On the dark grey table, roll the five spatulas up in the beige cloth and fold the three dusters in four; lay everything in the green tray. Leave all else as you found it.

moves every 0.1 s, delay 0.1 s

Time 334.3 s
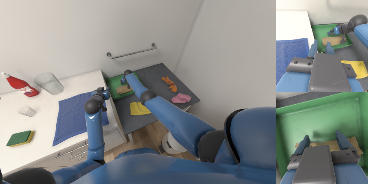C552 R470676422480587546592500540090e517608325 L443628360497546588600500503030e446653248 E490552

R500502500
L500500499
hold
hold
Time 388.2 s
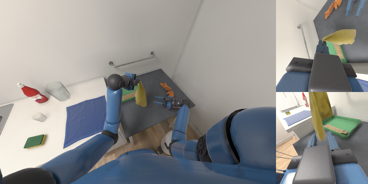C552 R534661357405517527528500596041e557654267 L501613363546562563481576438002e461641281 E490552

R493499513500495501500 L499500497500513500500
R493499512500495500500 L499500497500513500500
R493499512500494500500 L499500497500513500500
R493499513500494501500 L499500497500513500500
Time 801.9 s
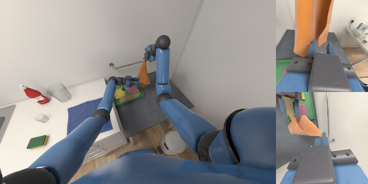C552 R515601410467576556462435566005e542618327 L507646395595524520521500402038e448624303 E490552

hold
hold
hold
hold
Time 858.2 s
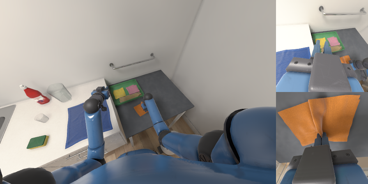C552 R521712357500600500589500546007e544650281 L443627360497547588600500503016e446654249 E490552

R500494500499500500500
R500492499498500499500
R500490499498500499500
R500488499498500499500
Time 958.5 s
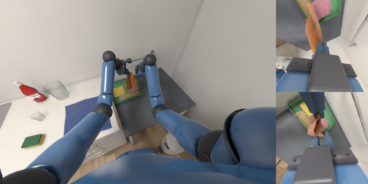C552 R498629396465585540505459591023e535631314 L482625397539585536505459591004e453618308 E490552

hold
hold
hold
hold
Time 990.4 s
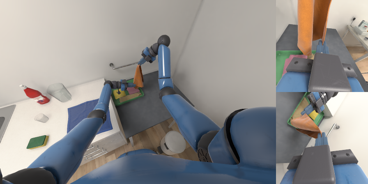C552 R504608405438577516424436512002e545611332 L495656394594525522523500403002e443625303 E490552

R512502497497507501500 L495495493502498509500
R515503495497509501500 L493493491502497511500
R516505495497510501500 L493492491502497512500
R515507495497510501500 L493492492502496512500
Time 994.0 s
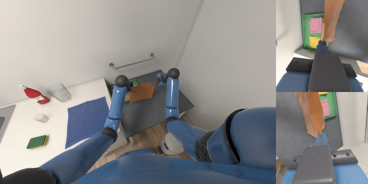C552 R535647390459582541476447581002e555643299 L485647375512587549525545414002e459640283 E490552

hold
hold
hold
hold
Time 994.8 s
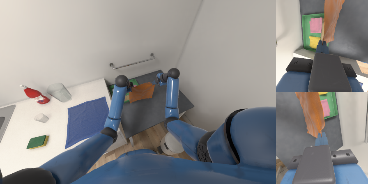C552 R535647390459582541476447581002e555643299 L485647375512587549525545414002e459640283 E490552

hold
R500503499500501500500 L500503500501500501500
R501508499 L500508499500500501500
R502512499499501499500 L501513498499500502500
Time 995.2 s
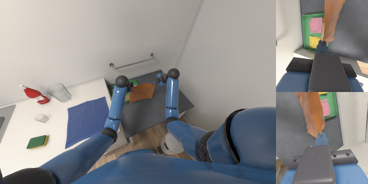C552 R535648390460582542477447582002e554643299 L485648375511586549524545414002e459641282 E490552

R503515498499502498500 L501515498499499502500
R502516496500502498500 L501516497499499502500
R503515494500501498500 L501515494499499502500
R503512490499501498500 L502512490500499502500
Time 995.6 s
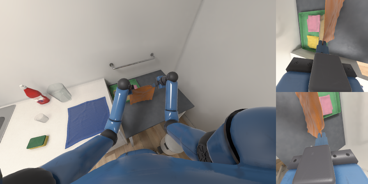C552 R536654388463583542477448582002e554645295 L485655374508588547524544414002e459642280 E490552

R504510487 L503510487500499502500
R504509486499501499500 L503510486500499502500
R504509486499501499500 L504509486500499502500
R505509485 L504508485
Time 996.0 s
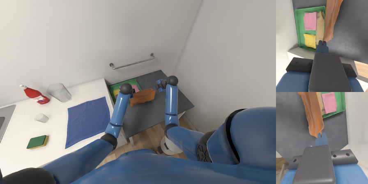C552 R537659383465584541477450583002e554648290 L486659368505588547524545414002e460645275 E490552

R505509485500501499500 L504508485499500501500
R504508485 L504508485
R504508485499500499500 L504508486
R504509486 L504509486500499501500
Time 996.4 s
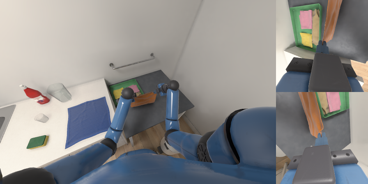C552 R539663376466585541477450583002e554650282 L488663362503589546524544413002e459647269 E490552

R504510487 L503510486499499501500
R504510486 L503511486499500500500
R504510486499500500500 L504510486
R504510486 L504510486499500500500
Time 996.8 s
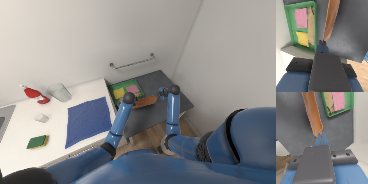C552 R541667370466585541476451584002e554652276 L490668355503589545524543413002e458649264 E490552

R504510486499501499500 L504510486
R504511486 L504510486499500500500
R503511486498500500500 L504510486499500500500
R503510486 L503511487
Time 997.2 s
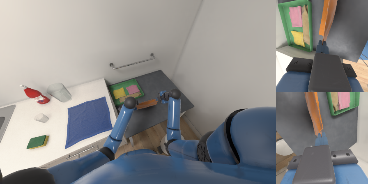C552 R543672364467586540477452585002e554653269 L492672349503590544525542413002e457651259 E490552

R504510487 L503510487499500500500
R504511486499500499500 L504510486
R504511486498500499500 L504510486499500500500
R504511486 L504511486498500500500
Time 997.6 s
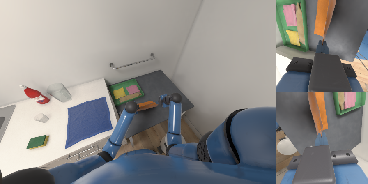C552 R544677358468587538476454585002e553654262 L493677343502590543525541412002e456652254 E490552

R504510487498500500500 L504511487
R504510487 L503511487498499501500
R504511487498500499500 L503511486
R504511486 L504511486499500500500
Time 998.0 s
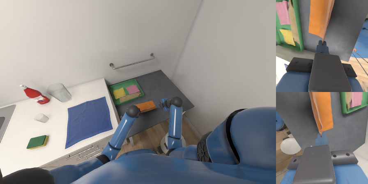C552 R546682352468588536476456586002e552655257 L495682337501592540525538411002e454653250 E490552

R503510486 L504510487499500500500
R502508489499500500500 L503508490499500500500
R502506493 L502506493499500500500
R502504497 L501503496
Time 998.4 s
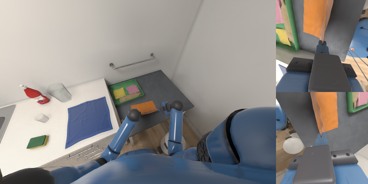C552 R547686347468588535475457587002e551655251 L496686333501592539525537411002e453654246 E490552

R501501499
hold
hold
hold
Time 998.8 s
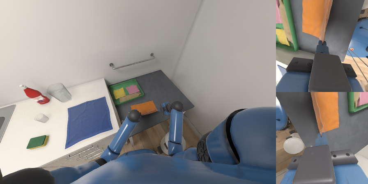C552 R548687346468588534475457587002e551654250 L496687332502592538525536410002e452654246 E490552

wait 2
R500500501499501500500
R499501503498501499500 L498501503499500500500
R498501505497500499500 L497501506
R497502509496500499500 L496502509498501499500
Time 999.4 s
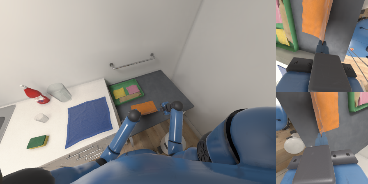C552 R548687347469589533476459588002e551654251 L496687332502593538525536410002e453654246 E490552

R496503511494501499500 L495503511497501499500
R495503512494501499500 L494503513496501499500
R495503512494501499500 L494502513497501499500
R496502512494501499500 L494502512497501499500
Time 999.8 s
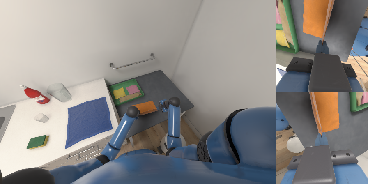C552 R546688352470592527476465591002e553654259 L494688337503594533525532408002e454653250 E490552

R496502511494501499500 L494502512497501499500
R496504511494500499500 L495504512496500499500
R497505512494500498500 L496505512495500499500
R497505513494500498500 L497505512494500499500
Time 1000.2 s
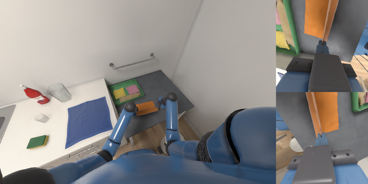C552 R544690357472594519476474594002e553653269 L492689343505596528524526407002e455652256 E490552

R497505513494500498500 L497505512494500498500
R497505512494500498500 L496505512494500498500
R497504511494500499500 L496505512494500498500
R497505511495500499500 L497505511494500499500
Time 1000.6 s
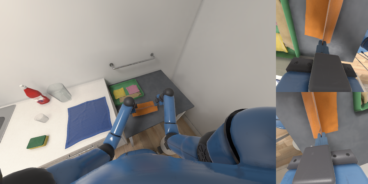C552 R543692362475596510475484596002e553651278 L490692348508598520525517405002e457650263 E490552

R498506511495500498500 L497505511494500499500
R498507511495500498500 L497506511495500499500
R498508511495500499500 L497508510496500499500
R497509510496501499500 L497509510496500499500
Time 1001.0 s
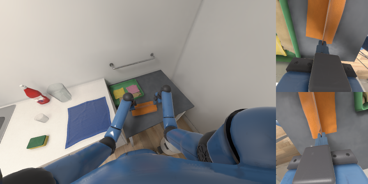C552 R541695367476597502475492597002e553649287 L489695353510599511525509404002e458646271 E490552

R497509510496501498500 L497509510496500499500
R498509510496500498500 L497509510495500499500
R498509510496500499500 L497509510495500499500
R498509510496500499500 L498509510496500499500
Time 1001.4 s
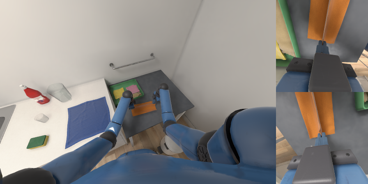C552 R540699372478598496476499597002e552645295 L488699358511599505525502403002e458643278 E490552

R498509509496500499500 L498509509496500499500
R498509508497500499500 L497510508497500499500
R498510508497500499500 L497510508498500499500
R498511508497500499500 L498511508497500499500
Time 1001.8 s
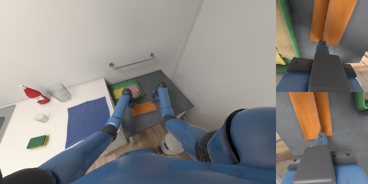C552 R539703376479597490476505597002e552641302 L487703362513599499525496403002e459639285 E490552

R498511508498500499500 L498511508497500499500
R498509507 L498508506
R499506505499500500500 L498505504499500500500
L499503502
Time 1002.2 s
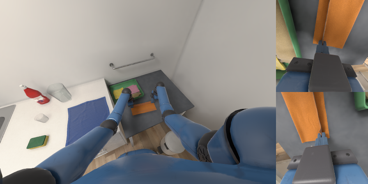C552 R538708379480597487476508597002e551637309 L486708365514599495525492404002e459634291 E490552

hold
hold
hold
hold
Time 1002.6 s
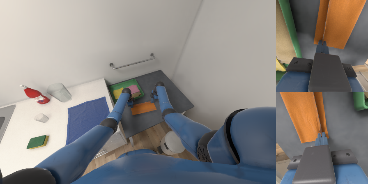C552 R538709380480597486476509597002e551636310 L486709366514599495525492404002e459633293 E490552

hold
hold
L500500500
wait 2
R500500500500499499514 L499499500499500500514
R499500501
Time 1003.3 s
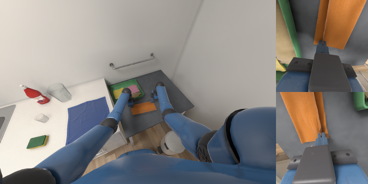C552 R538709380480597486476509597002e551636310 L486709366514599495525491404002e459633293 E490552

L500499500
hold
R500500502501500500500 L500500502502500500500
R499500504503500501500 L499500505504500501500
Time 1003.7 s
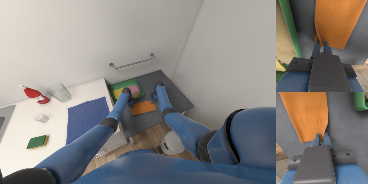C552 R538709380481597486475509596016e551635310 L486709366514599494525491404016e459633293 E490552

R498499507506500502500 L498499507505500502500
R497499509507500502500 L497498509506500502500
R497498510507500502500 L497498510507500501500
R497497509507500502500 L498497509507500501500
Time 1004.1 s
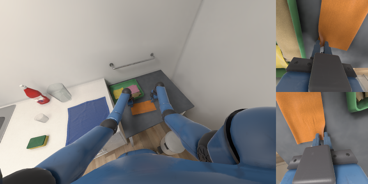C552 R537709384479598494475500597016e551636309 L484709370512599503525500403016e459634292 E490552

R499494506505500501500 L498494506505500502500
R499491502504500501500 L499492503504500501500
R499490501503500501500 L500491501503500501500
R500491501503500501500 L500490501503500501500
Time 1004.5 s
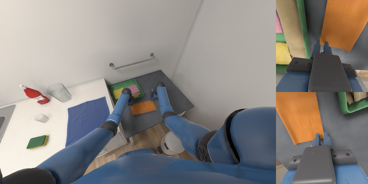C552 R536706386477597502475492596016e551638306 L484706372510599510525507403016e459636289 E490552

R500490502503500500500 L500490501503500501500
R500490501502500500500 L500491500503500501500
R499490500502500501500 L500490500
R500491499 L500490500501500500500
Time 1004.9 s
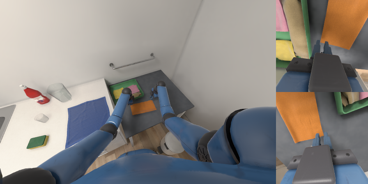C552 R536702387476597506475488596016e551640304 L484702372508599515525512404016e459638287 E490552

R500491499501500500500 L500491500501500500500
R500490499501500500500 L500491499501500500500
R500490499501500501500 L500490499501500500500
R500491500501500501500 L500491499501500500500
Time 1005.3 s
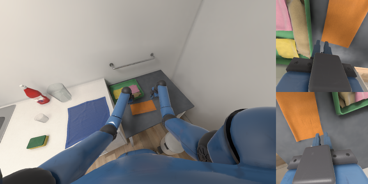C552 R536698386475597507475486596016e551641302 L484697372509598516525514404016e459639286 E490552

R500493499501500500500 L501492499501500501500
R500495499 L501494500
R500497500
hold
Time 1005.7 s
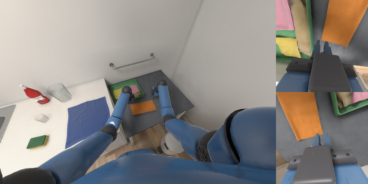C552 R536695386475596508475485596016e552642302 L484695372508598517525515404016e459639285 E490552

hold
hold
R499499499501499500538 L498494499501500499514
R498498499501498500500 L497489499
R498498498500497499500 L496488500500500498500
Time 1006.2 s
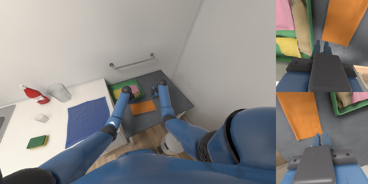C552 R536695386475596509475485596016e551642301 L484694372508598518525515404016e459639284 E490552

R498497498500496499500 L496488500500499498500
R497497498500495499500 L496487500501499497500
R496498498500494499500 L496487500501500496500
R495498498500493498500 L496487500501499496500
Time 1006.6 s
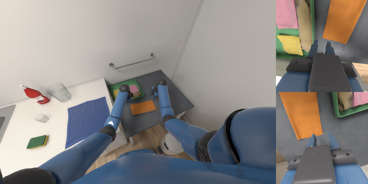C552 R535694386476597508469485594050e551642301 L482688372511598519526515405030e457640284 E490552

R495497497501492498500 L496486500502499495500
R495497496501491498500 L495485500502499494500
R494498496500489498500 L494485500502499494500
R492497496500488497500 L495485500502499493500
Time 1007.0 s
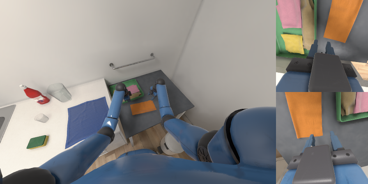C552 R533693385478597506457485589054e550641302 L480682372519596521528515405030e455641283 E490552

R492497496501488497500 L495485501502499493500
R492498496501488497500 L494485501502499493500
R491499495501488497500 L494485500502499492500
R490498495501487497500 L494484500502499491500
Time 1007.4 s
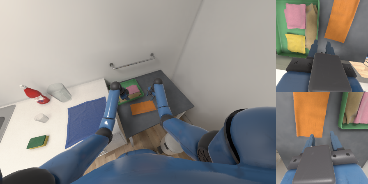C552 R530692383481598502441487579054e548641302 L478675373528593525532515406030e452642281 E490552

R489499495501486497500 L492483500503498491500
R488499495500485497500 L491483500503498491500
R487500494500485497500 L491483501503499491500
R485500494501486497500 L490483501503499491500
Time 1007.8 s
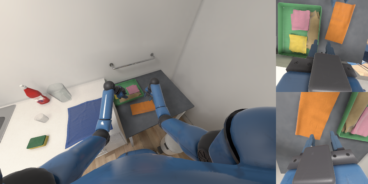C552 R525691381486599500425489565054e545641302 L474668373540587529536514408030e448643280 E490552

R482501493501486497500 L490483500502498491500
R480501493501485497500 L490483500503498490500
R478501493501485496500 L489483500503499490500
R476501493501485496500 L488483500503499490500
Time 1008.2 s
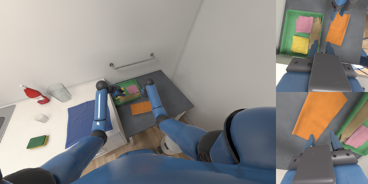C552 R517692378491600499411492546054e541641301 L470661373551579534540513409030e444644279 E490552

R476502493501485497500 L489484501503498490500
R477503493501486497500 L490485501503498490500
R478503494501487497500 L490486500503499491500
R479503494500487497500 L491487500503499491500
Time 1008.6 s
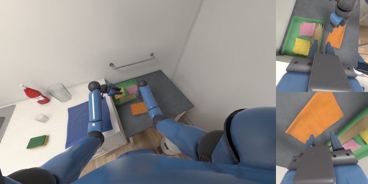C552 R507693375497600499403497525054e535640300 L465653373561569539544511411030e440644278 E490552

R481503494500487497500 L492488500502498491500
R483503495501487497500 L492490500502498491500
R486503496501488498500 L492490501503499491500
R488504496501489498500 L493491501503499491500
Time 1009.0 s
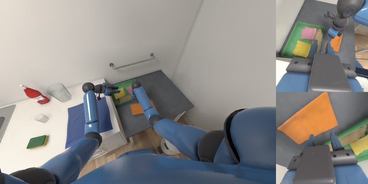C552 R498694372502600499400502505054e531639300 L461648373569558543548508412030e437645276 E490552

R490505497501489498500 L494491500502499492500
R491506497500490498500 L494491500502499493500
R491507497500491498500 L494491500503498493500
R492507497501493498500 L494492500502499493500
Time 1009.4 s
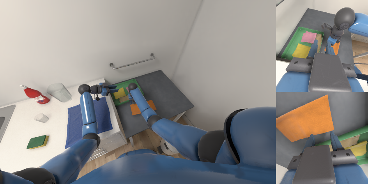C552 R493697371505600501401505488054e528639300 L458644374575548546550505413030e435645275 E490552

R493508497501494499500 L494493500502499493500
R494509498500494499500 L495493500502499494500
R495509498500495499500 L495494500502499495500
R495508499 L495495500501499495500
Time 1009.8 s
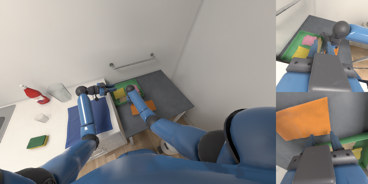C552 R490701370508600502403508477054e526638300 L456641374579538549552502414030e433645274 E490552

R496508499500499500500 L496496500501499496500
R496507499500499500500 L496496500501500497500
R497506498 L496496499501500497500
R498505499 L497497499
